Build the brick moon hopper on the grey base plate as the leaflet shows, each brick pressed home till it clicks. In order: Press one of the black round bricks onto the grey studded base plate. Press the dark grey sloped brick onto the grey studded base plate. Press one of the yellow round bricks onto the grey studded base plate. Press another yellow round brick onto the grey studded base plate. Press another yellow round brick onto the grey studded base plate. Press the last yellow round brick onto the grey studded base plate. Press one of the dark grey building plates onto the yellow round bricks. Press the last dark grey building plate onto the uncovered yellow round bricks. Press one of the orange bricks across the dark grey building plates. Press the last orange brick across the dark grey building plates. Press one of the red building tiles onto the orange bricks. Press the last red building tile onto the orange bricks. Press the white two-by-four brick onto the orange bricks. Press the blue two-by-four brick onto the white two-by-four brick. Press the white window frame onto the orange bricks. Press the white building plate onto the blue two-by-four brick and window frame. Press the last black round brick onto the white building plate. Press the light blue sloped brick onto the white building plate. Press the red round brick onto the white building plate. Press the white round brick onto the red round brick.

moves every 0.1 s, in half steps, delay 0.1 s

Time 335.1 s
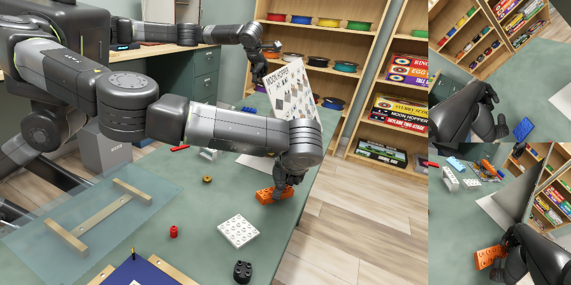C529 R547600369500600500532500595016t517524606i518566608m506544573r490540565l479539559e465542345 L553571512500600500443500418014t517473606i517433608m506457575r490460566l478461559e471531534

Rm500500497r500500497
R494500501i500494498m500500497l500500498
R494496501m500500497r500500497l500500498
R492490500
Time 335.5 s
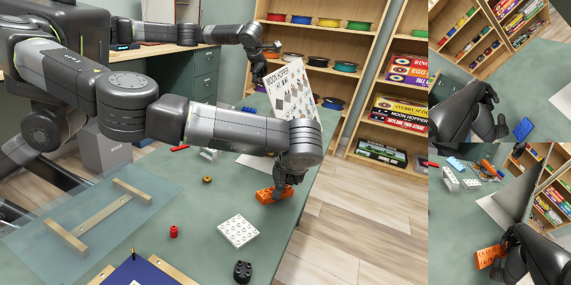C529 R547600369500600500532500595015t517525607i518567608m506544569r491540561l479539556e465542345 L553571512500600500443500418014t517473606i517433608m506457575r490460566l478461559e471531534

R492484500m500500497r500501498l500501498
R485470503500502498500e501480496
R469450512500508498500
R454438517500512500500m500501499r499501499l500501499
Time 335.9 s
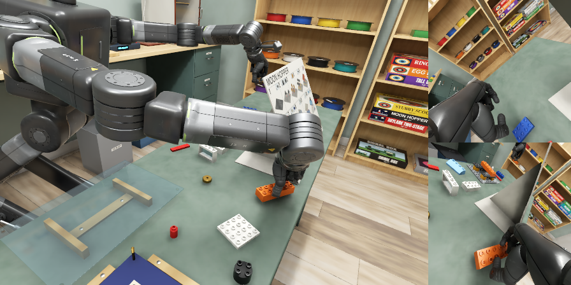C529 R547597370500600500532500595015t518525607i517566608m506544566r491541559l479540553e464540342 L553571512500600500443500418014t517473606i517433608m506457574r490460566l478461559e471531534

R435444530500516500500
R423456540500520500500
R413464548500524500500e451466450
R406478561502530500500e453466458
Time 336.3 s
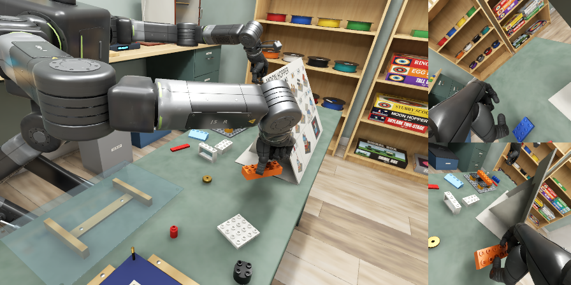C529 R535586375501600499542500591016t518525607i517566608m506545565r490542558l478541553e452533327 L553571512500600500443500418014t517473606i517433608m506457575r490460566l478461559e471531534

R399492576502534500500
R406500585502536500500
R417500592502538500500
R432502595502538502500
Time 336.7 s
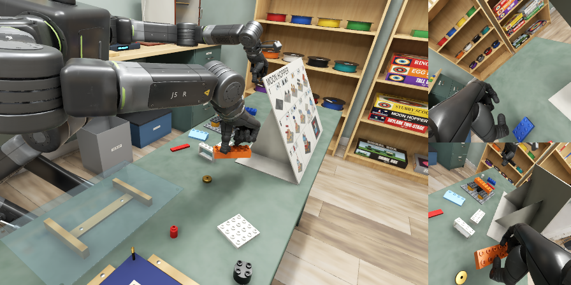C529 R517583390501600499561500579016t518525607i517566608m506545565r490542558l478541553e442527318 L553571512500600500443500418014t517473606i517433608m506457575r490460566l478461559e471531534

R446502599502538502500
R461502602502538500500
R473502605502538500500e586490580
R489502610502538500500e596492603
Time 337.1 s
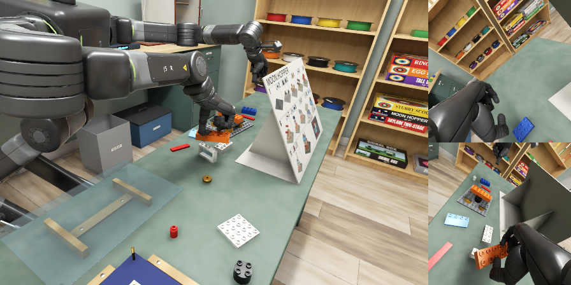C529 R506582410501600500580500560016t518525607i517566608m506545565r490542558l478541553e448524323 L553571512500600500443500418014t517473606i517433608m506457575r490460566l478461559e471531534

R501500616500540500500e602494626
R517500622500540500500e596500643
R527502623500538500500e585502659
R539500624502536500500e567504664
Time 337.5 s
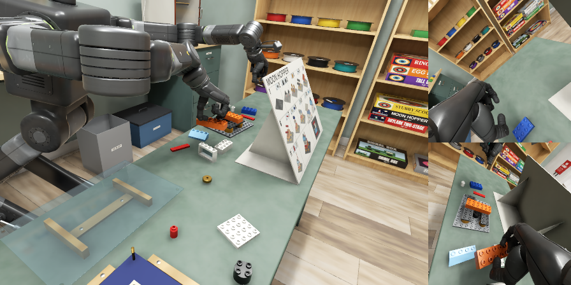C529 R506583433500600499593500537016t518525607i517566608m506545565r490542558l478541553e466523344 L553571512500600500443500418014t517473606i517433608m506457575r490460566l478461559e471531534

R546502619500534498500e551508663
R543504594500528498500t499503498r500501499e532512639
R534510568500520498500e518516607
R520520534e508520565
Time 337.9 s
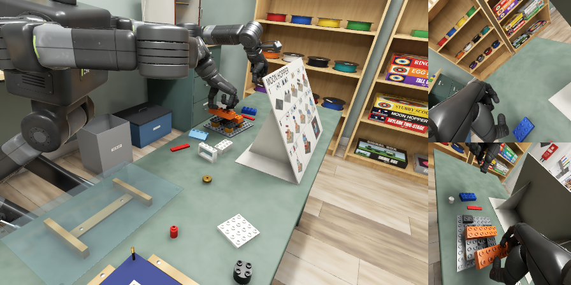C529 R515583456500600499599500515016t517525607i517566608m506545565r490542558l478541553e476524373 L553571512500600500443500418014t517473606i517433608m506457575r490460566l478461559e471532534

R504532511502504500500e505524538
R498530498
R498520498500500498500
R498510498
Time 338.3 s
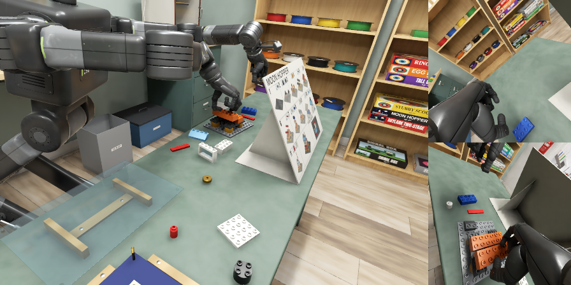C529 R518588461500600500600500510016t517525607i517567608m506545565r490542557l478541552e477527379 L553571512500600500443500418014t517473606i517433608m506457574r490460566l478461559e471532534

hold
hold
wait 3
R497500495
hold
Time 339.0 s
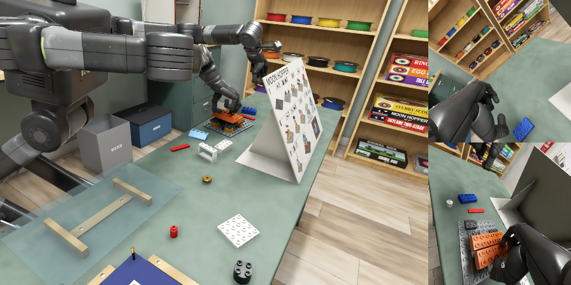C529 R518589461501600500599499510016t517525607i517567608m506545565r490542557l478541552e477527379 L553571512500600500443500418014t517473606i517433608m506457575r490460566l478461559e471531534

hold
R498502498
hold
hold
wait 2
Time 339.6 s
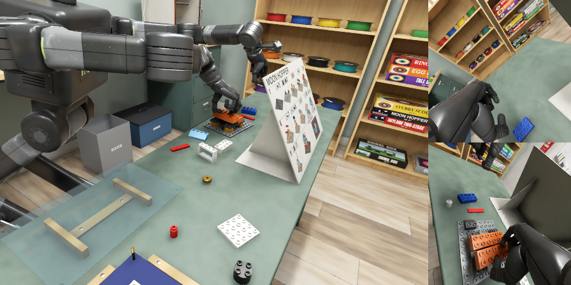C529 R518589461501600500599499510016t517525607i517567608m506545565r490542557l478541552e477527379 L553571512500600500443500418014t517473606i517433608m506457575r490460566l478461559e471531534

hold
R498500502502500500500
R499502506
R499506506502500502500
R498510502
R498512498
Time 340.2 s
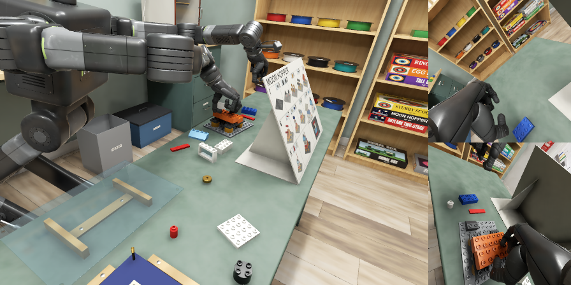C529 R518590462499600500599501510016t517525607i517567608m506545565r490542557l478541552e477528380 L553571512500600500443500418014t517473606i517433608m506457575r490460566l478461559e471531534

R496510497
R496506497
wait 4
R496508497
R496514497
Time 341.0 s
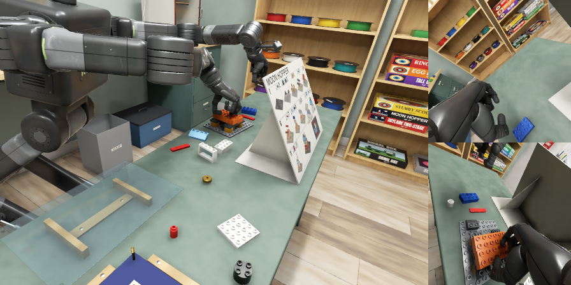C529 R518591462499600500599501510016t517525607i517567608m506545565r490542557l478541552e477529380 L553571512500600500443500418014t517473606i517433608m506457575r490460566l478461559e471531534

R496518497
R496522497500500500500
R496526497
R496528497
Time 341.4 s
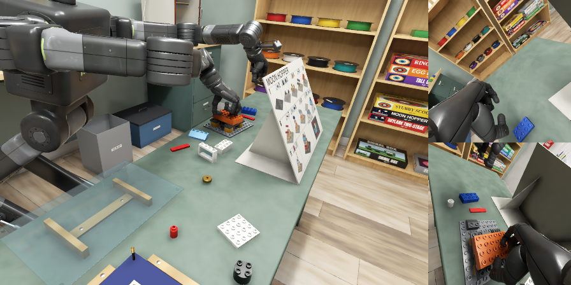C529 R518592462500600501599500510016t517525606i517567607m506545565r490542557l478541552e477530380 L553571512500600500443500418014t517473606i517433608m506457574r490460566l478461559e471531534

R496532497
R496534497
R496534497
hold
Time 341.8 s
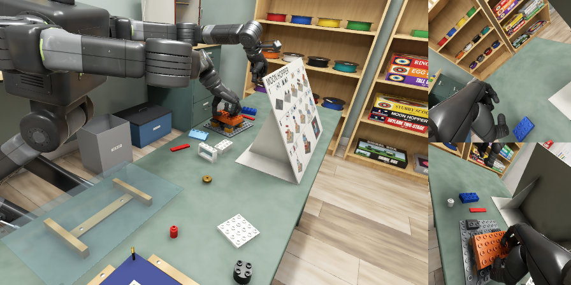C529 R518593462501600502599499510016t517525606i517567607m506545565r490542557l478541552e477531380 L552571512500600500443500418014t517473606i517433608m506457575r490460566l478461559e471532533

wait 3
R496536497
R496538497
R496540497
hold
hold
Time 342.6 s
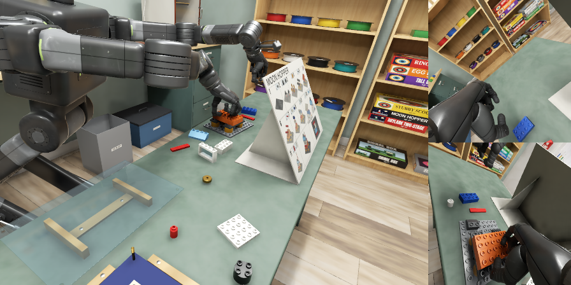C529 R518593462502600502599498510016t517525605i517567606m506545565r490542557l478541552e477531380 L552571512500600500443500418014t517473606i517433608m506457575r490460566l478461559e471532533

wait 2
R496520497t500502500i500497500
R496504497t500500501i500499500e500494518
R496500497t500499500i500501500
R495498497498500502500t500498500i500502500
R493490496498500500500
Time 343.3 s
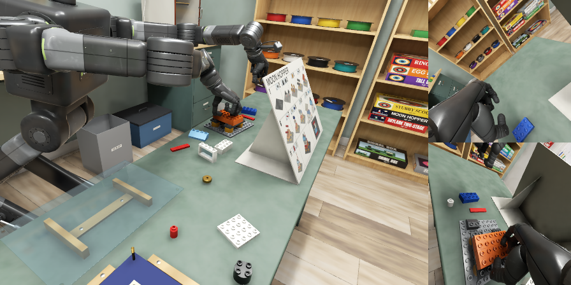C529 R519593462500600501599500510016t517525606i517567606m506545565r490542557l478541552e477530380 L553572512500600500443500418014t517473606i517433608m506457575r490460566l478461559e471532533

R493480496t500503501i499501502m500499510r500498509l501498507
R489482502t500505500i499501501
R487494504i500501501
R489502504t501503500m500500502l500500502
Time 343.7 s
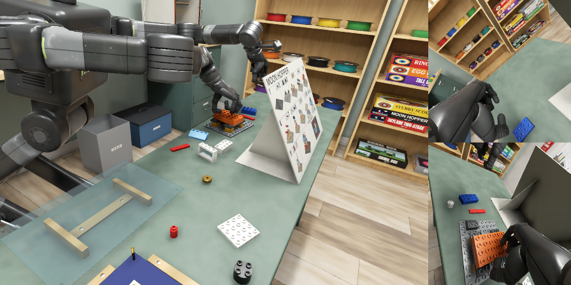C529 R518590462501600500599499510015t517526607i517569608m506543572r490540564l479539558e477528380 L553571512500600500443500418014t517473606i517433608m506457575r490460566l478461559e471531534

hold
Rt500502500
hold
R496504497t500502500
hold
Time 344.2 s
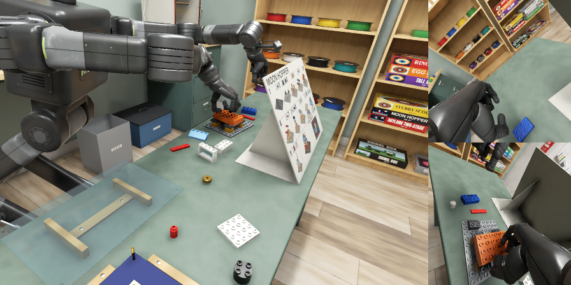C529 R516590463500600500599500510012t517530606i517570608m506543574r490540566l479539560e477528381 L553571512500600500443500418014t517473606i517433608m506457575r490460566l478461559e471531534

hold
Rt500501500
R498506498t500501500
R498510498t500499499i500497499m500500499r500500499
R496512497t500505497i501491497m500500497r500500497l500500498
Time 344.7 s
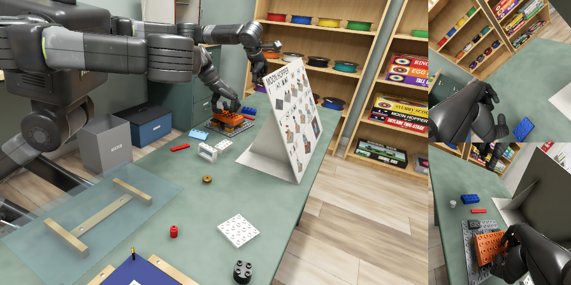C529 R517590463500600500599500510010t518531606i517570608m506543574r490540566l479539560e477528381 L553571512500600500443500418014t517473606i517433608m506457575r490460566l478461559e471531534

R496512497t500501500i500495500m500501500r500499500l501500500
R496512497t500501501i500496501m500500501r500500501l501500500
R496512497i500497502l500500501
R496514497t500500501i500496501
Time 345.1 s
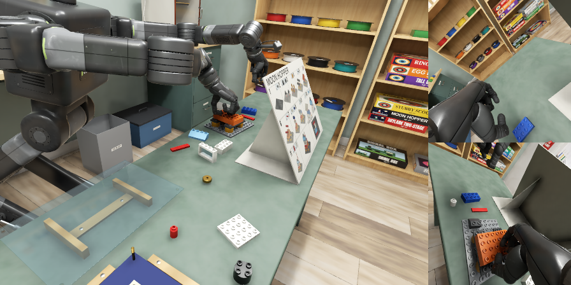C529 R517592463501600500599499510005t518533606i518564607m506544574r490540566l479539559e477529381 L553571512500600500443500418014t517473606i517433608m506457575r490460566l478461559e471531534

R496518497t500501501i500496501
R496522497t500502501i500501501
R495526497t500502501
Rt500502501
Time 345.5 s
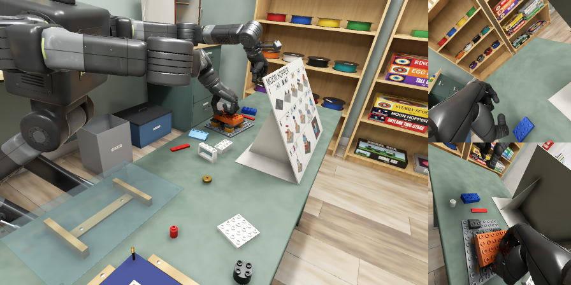C529 R517592463501600501599499510002t517535605i518561607m506543574r490540566l478539560e477530381 L553571512500600500443500418014t517473606i517433608m506457575r490460566l478461559e471531534

hold
Rt500501502
hold
Rt501498501i500500501
Rt501500501i500498501m500500499r500500499l500500499
Rm500500498r500500498l501500498
Ri500499501m500500497r500500497
Rt501501501i500499501l500500498
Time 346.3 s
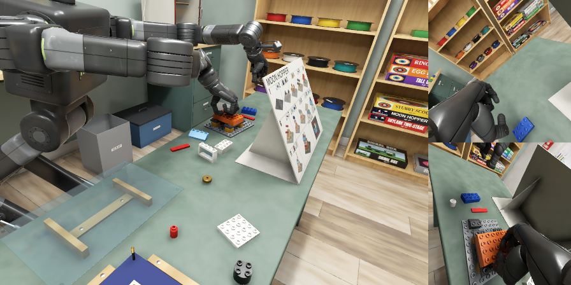C529 R517592463502600501599498510000t517537603i519560605m506543573r490540565l479539558e477530381 L553571512500600500443500418014t517473606i517433608m506457574r490460566l478461559e471531533

R495514497 L496500497t501495500i501505500
R495502497t501503501i500498501m500500498r500501498l500501498 L497500495500504500500
R495492497t501502501m500500499r500501499l501501499 L494500489500518500500i500505500
R495486497t501498502i500501502m500500501r500500501l501500501 L487500481500534500500t500498500i500505500
R495480497t500494502i499504502m500500502r500500502l500499503e501486516 L481498472500550500500i500505500
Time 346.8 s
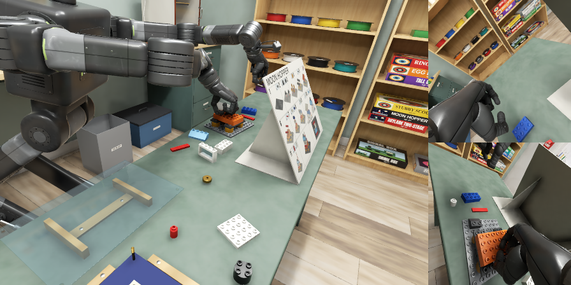C529 R517592463500600500599500510000t518539604i519558606m506543570r490541562l479540556e477530381 L553571511500600500439500421007t518469606i518438608m506457574r490460566l478461559e471532534

R495480495t499493502i499504502m500499503r500500502 L481500464498562500500t500498500i501505500
R498462481t499492502i499505501m500500502r500500502 L481500462498568500500t500497500i501505500
R498432461500498500500t499489501i499509500m500500502r500500502 L481502462500570500500t500496500i501505500
R496406426500496500500t499488501i498512500 L481500462500572498500i500505499e477506532
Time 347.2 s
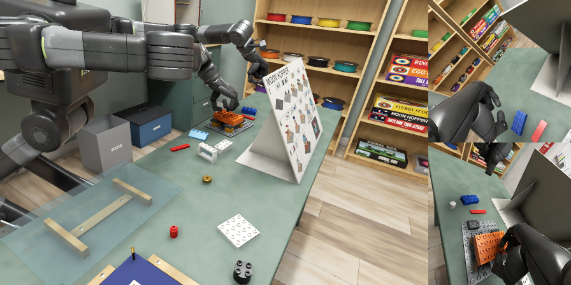C529 R516587462500600500599500510006t517532606i518563608m506543573r490541565l478539559e477526380 L550571505500600500413500450001t518467606i519444608m506457574r490460566l478461559e466533542

R495396391500496500500t499491501i499509500r500500501 L480500459500572500500t500497500i500504499e478504528
R494414364500496500500t499495500 L481502462498568500500t500497500
R495442352500494500500t500498499e456478383 L481508462498568500500t500497500
R494478356500494502500e449494388 L484528468500560500500t500496500
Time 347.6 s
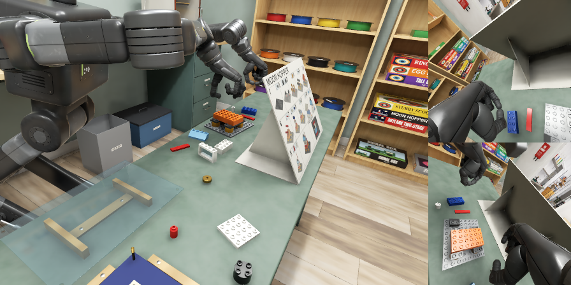C529 R516568443501600500599499513024t516520607i516574608m506543574r490540566l478539559e472517359 L546571498500600500400500498000t518463606i519448608m507457574r490460566l478461559e462533548

R495496369500494502500e448504404 L487556475500548500500t500495500
R496512395 L491582484500530500500t500500499
R497528432 L493596493500514500500t500498498i500503498m500500498r500499499l501500499
R497534463498498500500 L496584497i501504498m500500497r500500497l501500498
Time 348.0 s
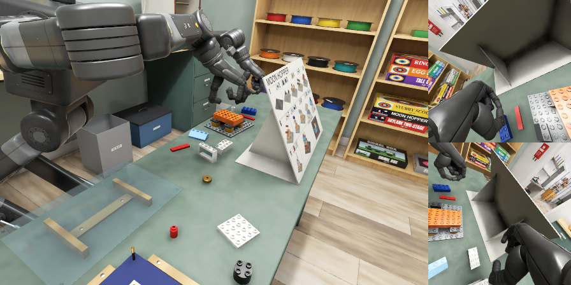C529 R515565417501600500599499517024t517519606i516574608m506543574r490540566l478539559e460517336 L544580492500600500405500531000t517460607i519448608m507457574r490460566l478461559e460538550

R497526485 L496556497m500500497r500500497l501500497
R497516495 L496526497498500500500m500500497r500500497
Li500502499m500500497r500499498l500499498
Lr500499498
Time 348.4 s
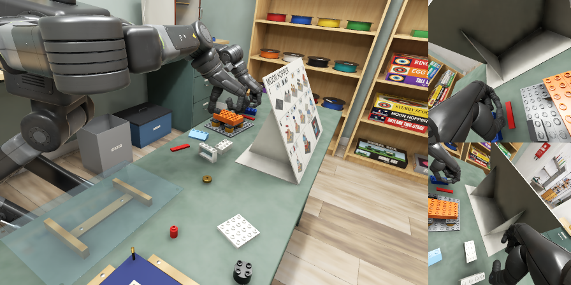C529 R515570413501600499598500518024t517519606i516574608m506543574r490540566l478539559e457520333 L544593492500600500406500533000t517460606i520449607m507457571r490460563l479461557e459544550

L496502497m500500498l500499499
hold
Lt500498499
hold
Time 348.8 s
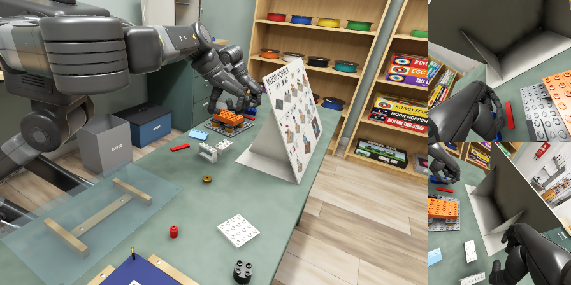C529 R515570413501600499598500518024t517519606i516574608m506543574r490540566l478539559e457520333 L544593492500600500406500533000t517460606i519449607m507456568r490459561l479460555e459544550

Li500501499
hold
Lt501499499
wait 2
L496512501
L495526503t500498499
L495540503
L498542502
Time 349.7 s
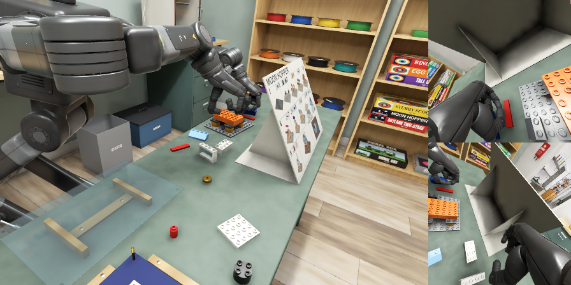C529 R515570413501600499598499518024t517519606i516574608m506543574r490540566l478539559e457520333 L544597493500600500406500533000t518461606i519449607m507457568r490459561l479460555e458545550

L496538497
R496502497 L496530497
L496522497e505506493
L498518500
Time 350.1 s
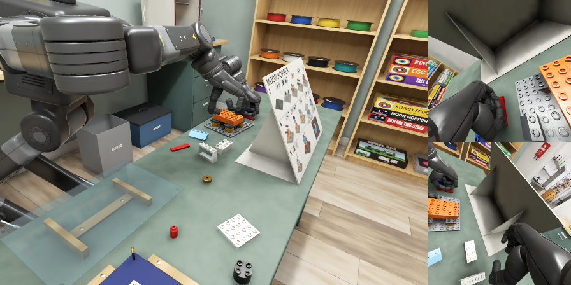C529 R515570413501600499598499518024t517519606i516574608m506543574r490540566l478539559e457520333 L544604493500600499406500533000t518461606i519449607m507457568r490459561l479460555e458549549

L504510499
L513510498t500496498i500503499r500499499l500500499
L527510497m500499498r500499498l500500498
L539510498r500499498l500499498
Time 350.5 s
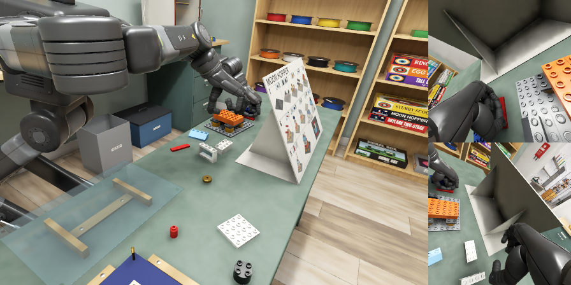C529 R515570413501600499598499518024t517519606i516574608m506543574r490540566l478539559e457520333 L546604493501600499406501533000t518461605i520450606m507457568r490459560l478460555e459549548

L535510497m500499498r500499498
L523508496m500500498
L509502496t501496499r500500499l500500499
L500496498
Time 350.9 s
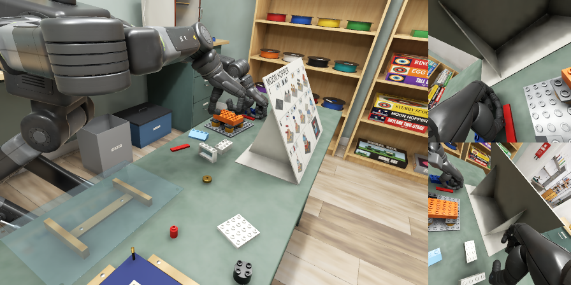C529 R515570413500600499598500518024t517519606i516574608m506543574r490540566l478539559e458520333 L553606493500600499406500533000t517461605i519450607m507456565r490458558l478459553e463549543

L496486499
L496476497
L496464497t500500499i500498500m500500502r500500501l501500501
L496460497t500507501i499489501m500501505r500500502l500500503
